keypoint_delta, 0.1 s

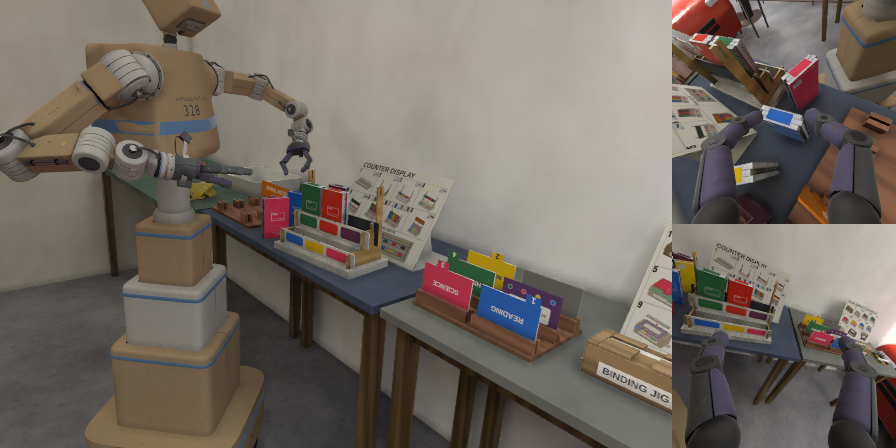R -229 219 1128, 87 20 44, 49 -35 -80, 126, tips 0 -74 146, 0 74 147. L -138 302 1739, -5 60 -80, -94 24 24, 49, tips 0 33 146, 0 -33 146. Base. Camera 506, 1 28 96, 100 -5 0

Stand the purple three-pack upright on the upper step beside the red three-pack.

R500500500500500500500500500i500500500 L511505519518499490532503511t500500500i500500500 B500500500
